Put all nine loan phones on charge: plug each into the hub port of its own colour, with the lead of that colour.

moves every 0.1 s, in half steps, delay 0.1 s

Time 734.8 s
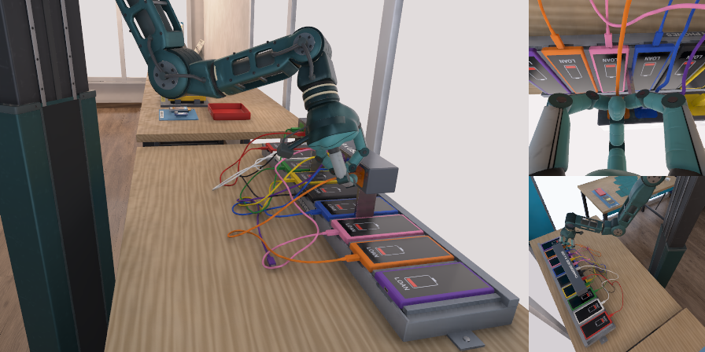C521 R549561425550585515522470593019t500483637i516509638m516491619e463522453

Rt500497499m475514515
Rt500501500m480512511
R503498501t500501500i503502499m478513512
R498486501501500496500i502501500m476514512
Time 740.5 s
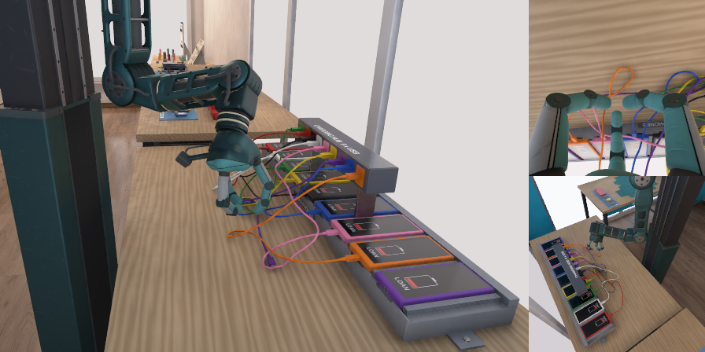C521 R495584427514599501544493590026t500482636i516509637m477513652e435530469

R471546497500500517500
R489540498499500509500
R497534499
R499528496
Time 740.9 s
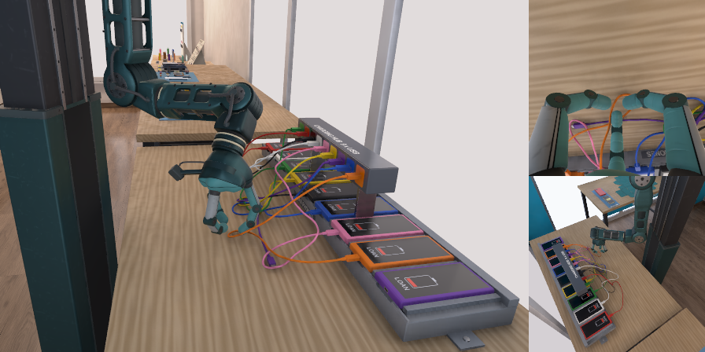C521 R491593427505600501544497590026t500482636i516509637m477513652e436530469

R492516482
R484506461
R480500448
R478500442
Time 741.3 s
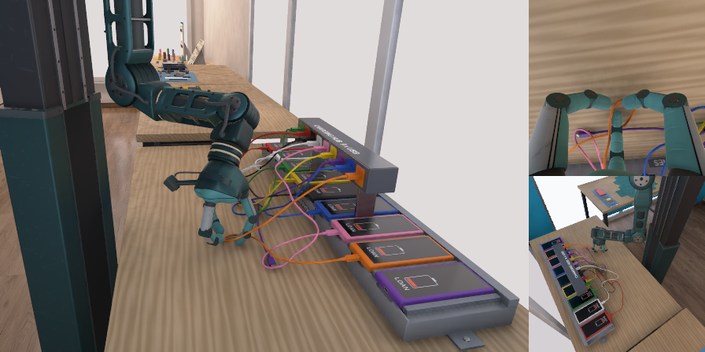C521 R488595420505600501544497590026t500482636i516509637m477513652e437530469

R481500439
R486500437
R492500435m499501501
R495500436m499500500
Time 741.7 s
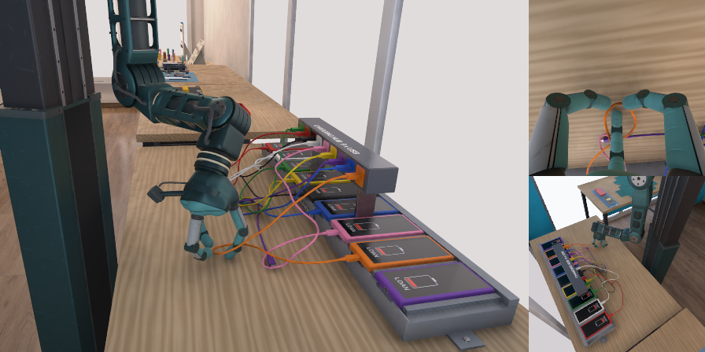C521 R485595407505600501544497590026t500482636i516509637m477513652e441530466

R499500437
R505500437
R512500437
R519500438
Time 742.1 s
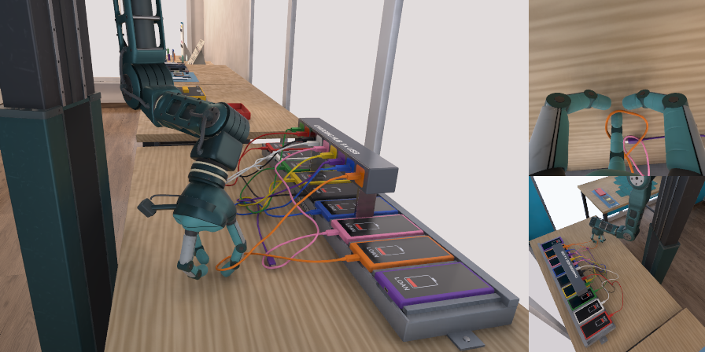C521 R486595393505600501544497590026t500482636i516509637m476514652e448529458

R521500440
R524500441m500500501
R529500443
R534500446
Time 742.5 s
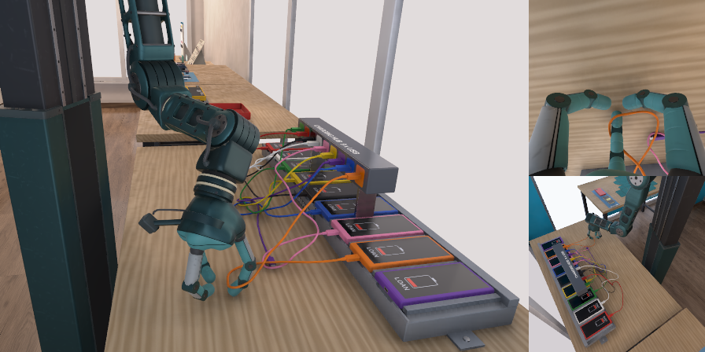C521 R491595381505600501544497590025t500482636i516509637m477513652e456526448

R539500448m499501501
R542500451m498501501
R543498453m497502501
R541492458m496502501
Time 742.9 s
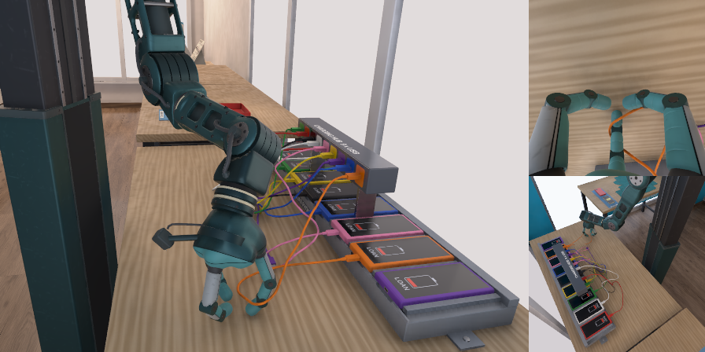C521 R499595371505600501544497590026t500482636i516509637m476514653e465521436

R525470474
R508448493m501500500
R491442524499502498500m502499499
R483446555500504500500
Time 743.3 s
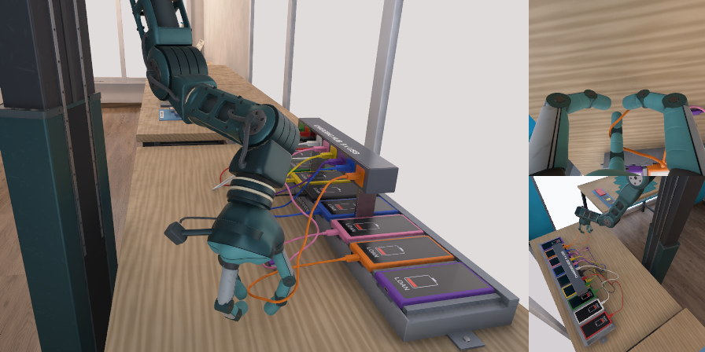C521 R502586369505600500544497590027t500482636i516509637m475515653e466520436

R475460581500506500500
R472470597500508500500
R475482604502508499500
R480488607503508501500
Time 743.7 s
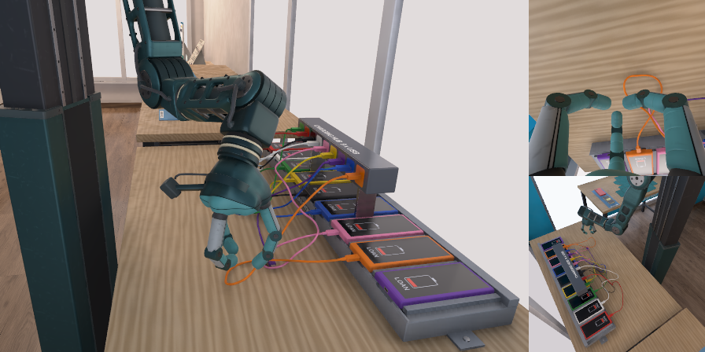C521 R497579387506600499549498587026t500482636i516509637m476514653e457527450

R488500606503508501500
R498508604501508502500
R506514602500508500500
R511516593502508499500
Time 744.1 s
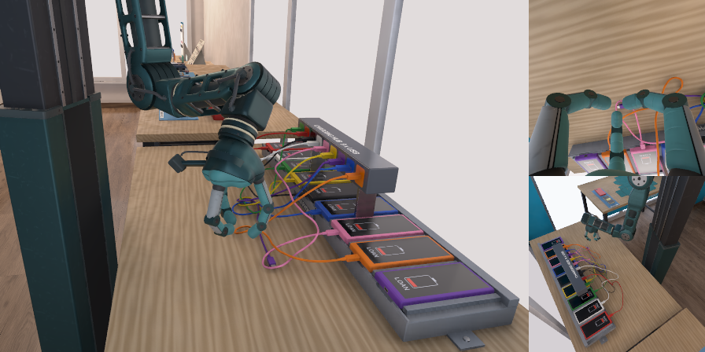C521 R497580409505600499554498584026t500482636i516509637m476514653e449529461

R524518574502508499500
R537520551503508501500
R542520530503506501500
R538516518502504499500
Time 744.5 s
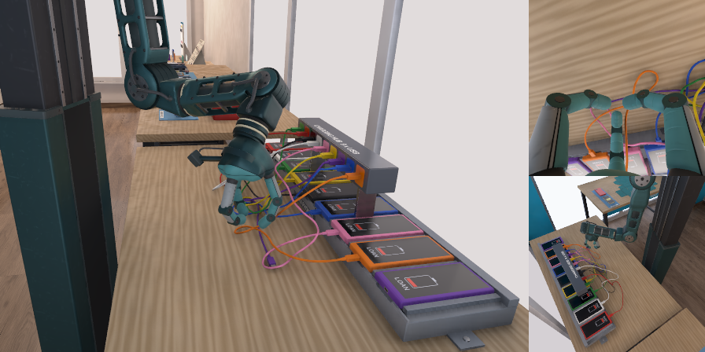C521 R503584421505600499558498581026t500482636i516509637m476514653e450529462

R522510509
R508502504
hold
hold
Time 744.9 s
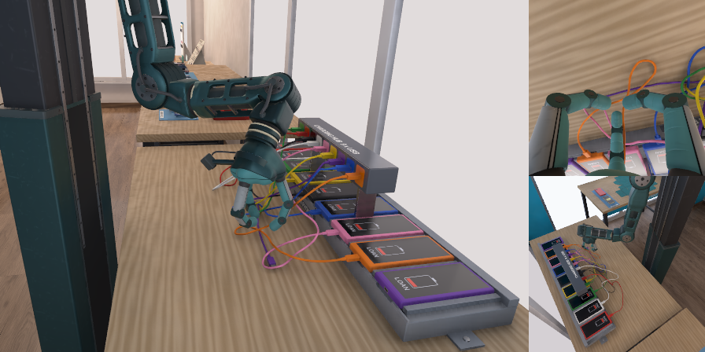C521 R506585422505600499559497581026t500482636i516509637m476514653e452529462

R475500500500496500500
R453500504500492500500
R441504519500488500500
R444510534500484500500
